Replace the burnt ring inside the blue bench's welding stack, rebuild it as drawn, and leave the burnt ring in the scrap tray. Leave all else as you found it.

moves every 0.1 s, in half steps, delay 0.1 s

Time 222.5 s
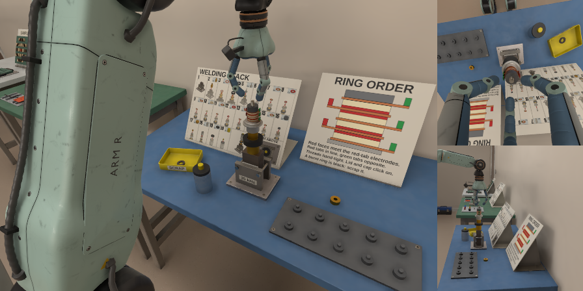C535 R518559397500600500468500595044t500470646i526515646m474515647e478493319

R580504464500496500500
R590514459500494500500
R592520457500494500500
R590532459498494498500
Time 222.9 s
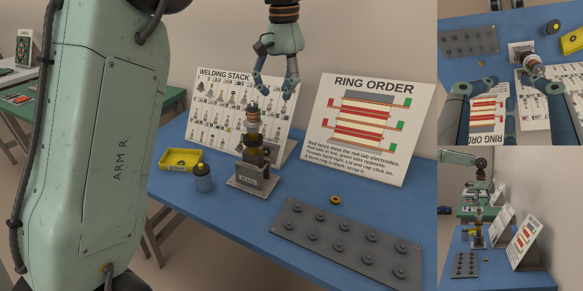C535 R533560390499600501465499594044t500470646i526515646m474515647e482494319

R584546462498496498500
R574560468500496498500
R562574471500496498500
R551586477500496498500
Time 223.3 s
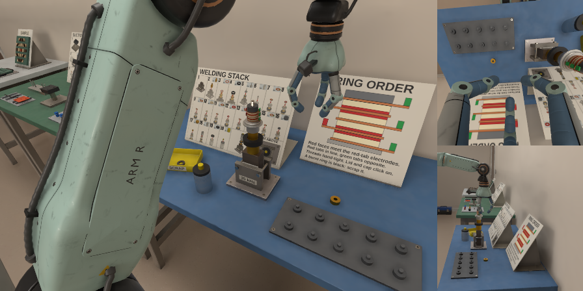C535 R552569382500600500461499592044t500470646i526515646m474515647e490498320

R541594482500496500500
R533598486500496500500
R529598485
R529600485500498498500
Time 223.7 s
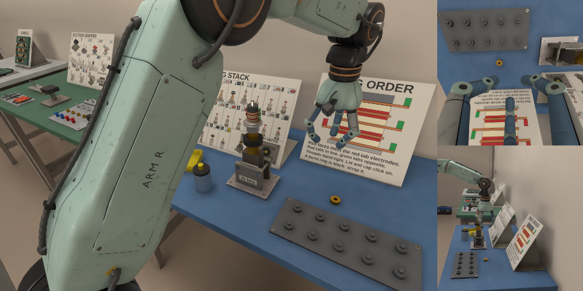C535 R562592377499600500458499591044t500470646i526515646m474515647e499505324

R529600485500496498500
R529596487
R525594489
R518592491500498498500
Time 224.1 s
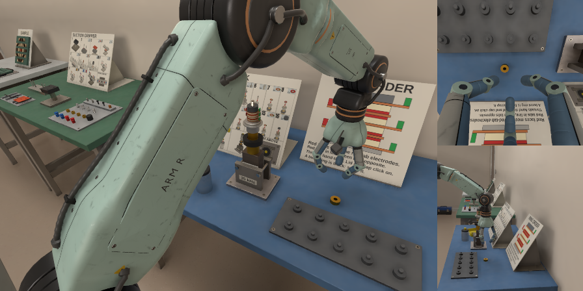C535 R569614374500600500457500590044t500470646i526515646m474515647e508513328

R512586495
R508568496
R504546498
R500524500
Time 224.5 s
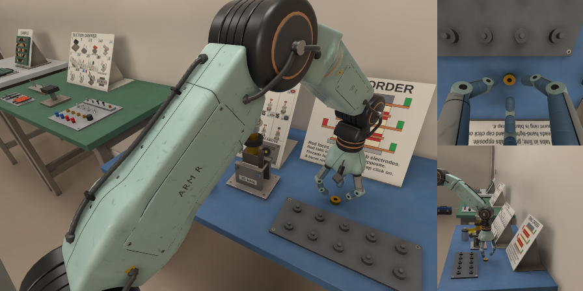C535 R571630373500600500456500590044t500470646i526515646m474515647e512519330

R498510500500500500500
hold
hold
hold
hold
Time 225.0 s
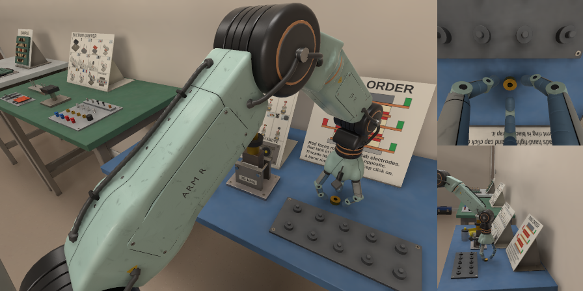C535 R571633373500600500456500590044t500470646i526515646m474515647e513521331

R502512500t500505500i496498500m505498500
R502524500
R500518500i496498500m505498500
Rt500505500i496498500m504497500
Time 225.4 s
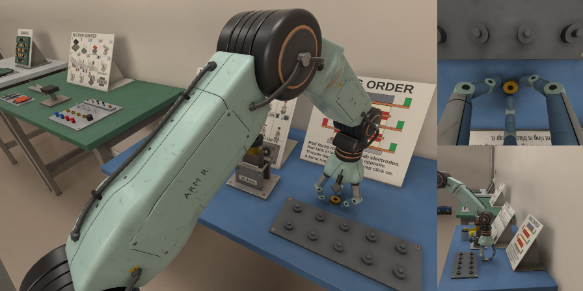C535 R571636373500600500456500590037t500474646i523513646m478513647e514522331

Ri496498500m504497500
Rt500504500i496498500m504497500
Rt500505500i496498500m505497500
Ri496498500m505497500
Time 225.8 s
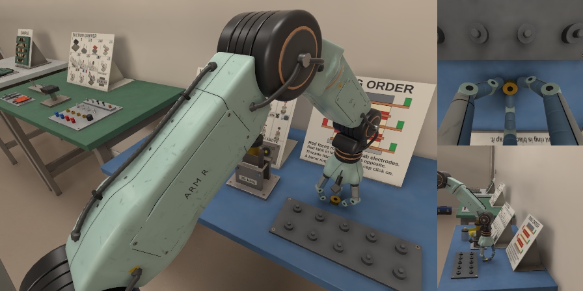C535 R571636373500600500456500590027t500479646i519511646m482510647e514522331

Rt500505500i496498500m505497500
R500496500t500501500i499500500m502499499
R500486500t500506497i492496496m509495495
R500470500t500512494i485491491m516490490
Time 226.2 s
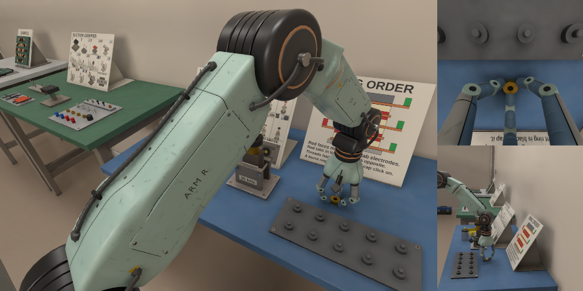C535 R571635373500600500456500590022t500481647i517510647m484509647e513522331

R498444500500496500500t500517492i480488488m521488487
R496420502500488500500t500516492
R486408505500470500500
R477400511500452500500t500514493i483490491m517489490
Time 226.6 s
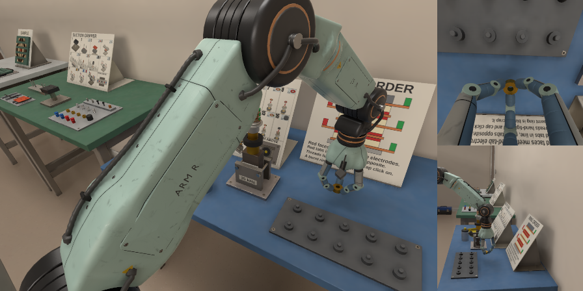C535 R570622373500600500450500586019t500483646i516509646m485509646e510516329

R471396513500440502500t500510495i487493493m513491492
R471398515498434502500t500512494i485491492m515490491
R471398515500432500500t500514493i483490490m518489489
R469398514500432500500t500516492i481489489m520489488
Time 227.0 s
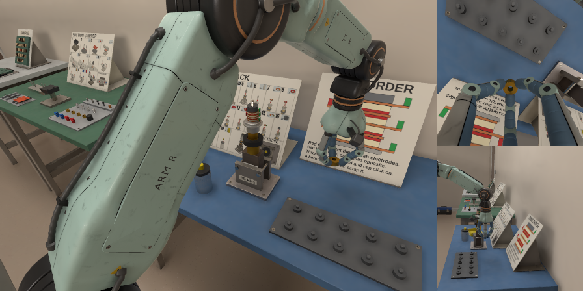C535 R564599376500600500416500554020t500482646i516509646m485508646e502507325

R469400514500434502500
R465400516498432502500t500515492
R459404520498430500500m519488488
R449412525500430500500
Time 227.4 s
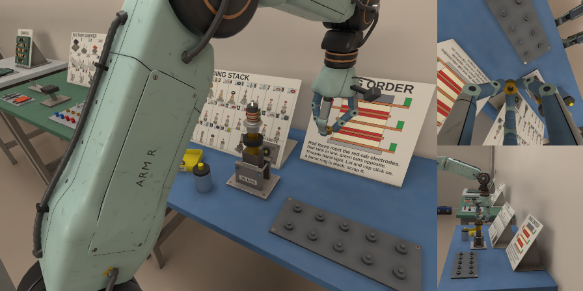C535 R557577379500600500400500506019t500483646i516509646m485509646e494500321

R434426531500434502500
R424440534500440502500
R414456540500444502500
R408472541500450502500
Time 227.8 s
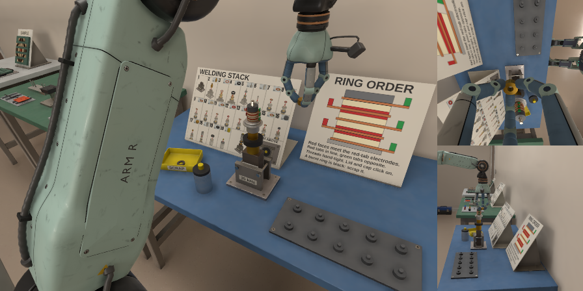C535 R539561387500600500412500453019t500483646i516509646m485509646e484495319

R408482543500456502500t500513494i483490491m517489490
R408488541500458502500t500515493i481489489m519488488
R426502534500466500500t500513494i483490491m517489490
R447516525500476500500t500515492i481489489m519488488
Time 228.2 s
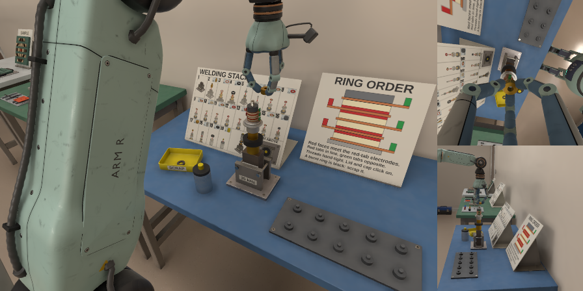C535 R520559396501600500430500428019t500483646i516509646m485508646e478493320

R471524515500486502500t500513494i484490492m517490491
R488526505t500511495i487492493m515491492
R498518500t500510495m514492492
R500506500
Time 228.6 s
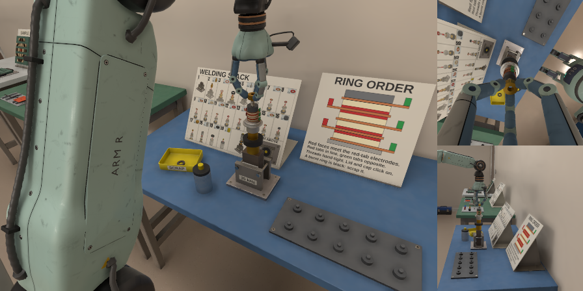C535 R516563398500600499435500424020t500482646i516509646m485509646e477493320

hold
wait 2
R500502500t500516492i481489488m519488488
R498504502t500518491i479488487m522487486
R498508502
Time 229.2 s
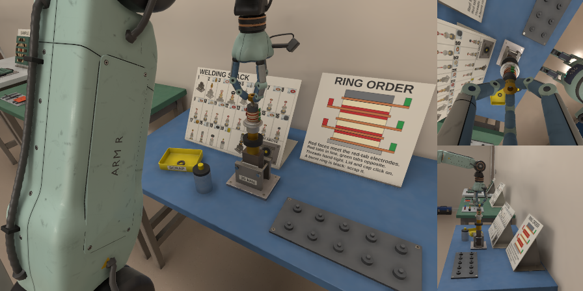C535 R516564398500600500435500424019t500482646i516509646m485508646e477493320

R498512500
R500514500
R500512500
R500508500
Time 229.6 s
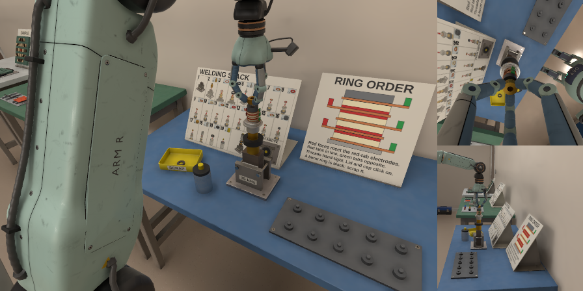C535 R515566398500600500435500424019t500482646i516509646m485508646e477493321

Rt500519490i477487486m523486485
Rt500522488i475485483m526485482
Rt500524486i472483480m529483479
Rt500525485i471483478m530482477
hold
R500502500500504500500
R500502500500528500500
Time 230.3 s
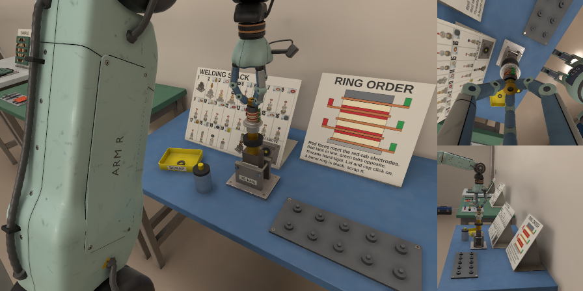C535 R515567398500600500435500424018t500483646i516509645m486508646e477493321

R500502500500556500500
R500502500500582500500
R498502500500600500500
R498502500500608500500
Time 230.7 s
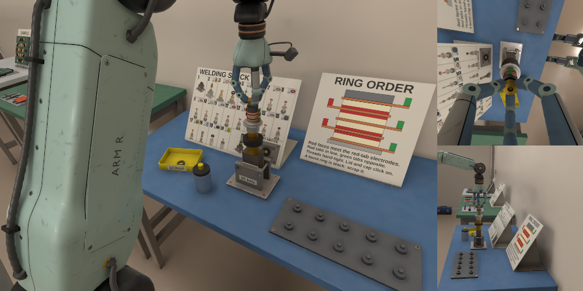C535 R515567398500600500411500454018t500483645i516509645m486508646e477493320

R498502500500608500500
R498502500500606500500
R498502500500606500500
R498502500500608500500
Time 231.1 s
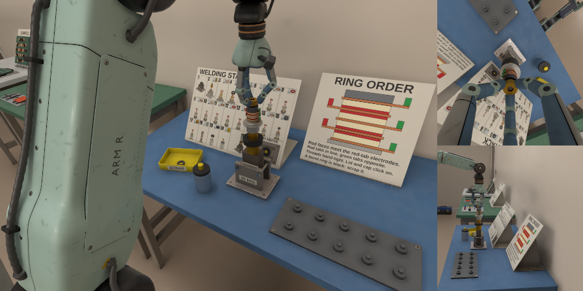C535 R516567398500600501405500533018t500483646i516508645m486508646e477493320

R498502500500606500500
R498502500500608502500
R498502502500608502500
R498502502500608500500
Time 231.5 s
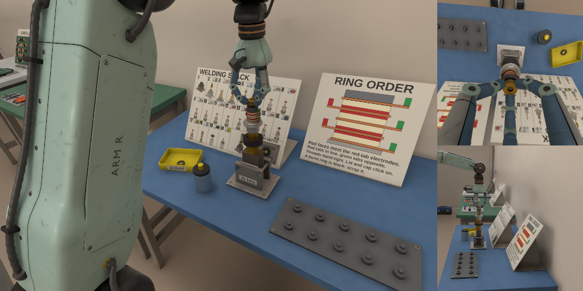C535 R516567398500600501458500591018t500483646i516509645m486508646e477493320

R496502502500608500500
R496502502500606500500
R498502502500606500500
R498502502500606500500
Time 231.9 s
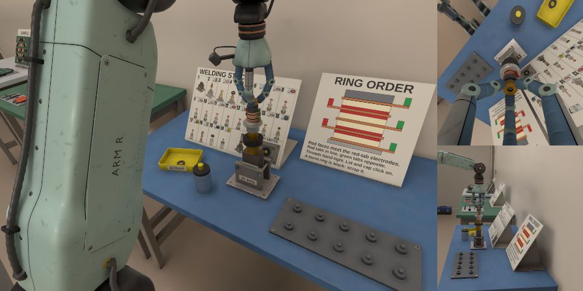C535 R516567398501600500538500593018t500483646i515509645m485508646e477493320

R498502502500608500500
R498502502502608500500
R498502502502608500500
R498502502500610500500
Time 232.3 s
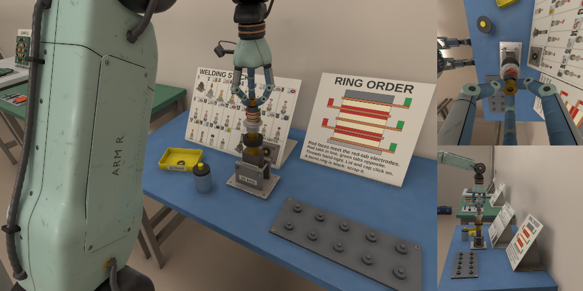C535 R516567398500600500596500527018t500483645i515509645m485508646e477493320

R498502504500608500500
R498502504500608500500
R498502502502606500500
R500502502500608500500
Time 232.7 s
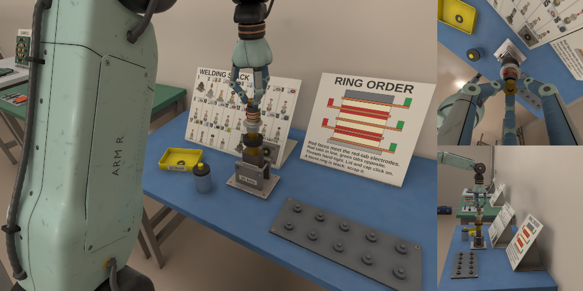C535 R515567398500600499591500458018t500483645i515509645m486508646e477493321

R500502502500608500500
R500502502500606498500
R500502502500604498500
R500502502500590500500
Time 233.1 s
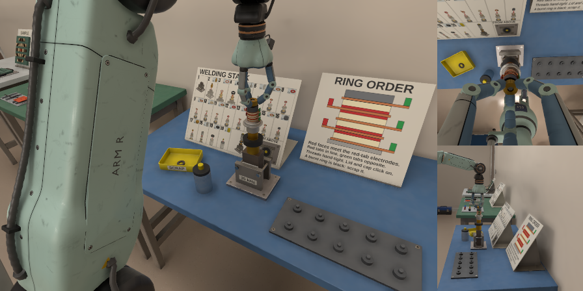C535 R515567398500600500532500405018t500483645i516509645m486508646e477493321

R500502502500572500500
R500502502500542500500
hold
hold
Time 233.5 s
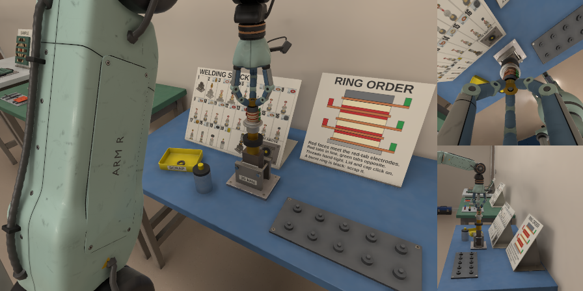C535 R515567398500600500479500402018t500483645i516509645m486509646e477493321

hold
R500502500500496500500t500513494i484491491m516489490
R500502500500490500500t500499500i499500500m501500500
R500502500500470500500t500498500i502501500m498501500
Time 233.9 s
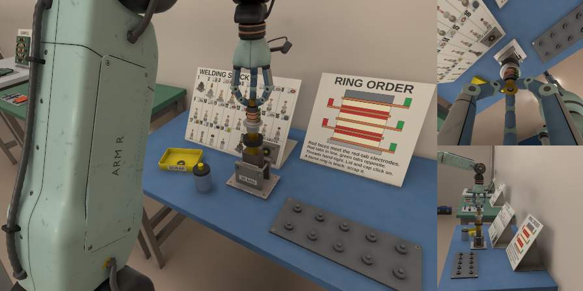C535 R515567398499600500480500402019t500483646i516509645m486509646e477493321

R500502500500444500500t500496500i503501500m497502500
R500502500500420500500
R500502500500400500500
R500500500500394500500t500500499
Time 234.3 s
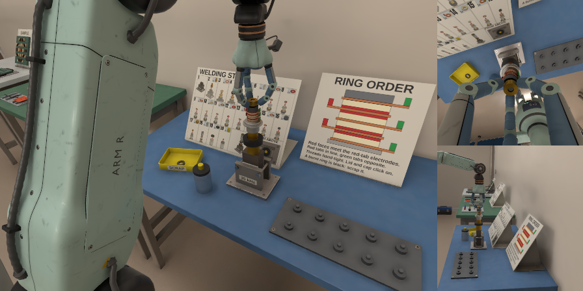C535 R515567398500600500537500407027t500479646i519511646m482510646e477493321

R500500500500392500500t500499500m498501500
R500498500500392500500i501501501m497501500
R500498500500392500500t500498501
R500500500500394502500
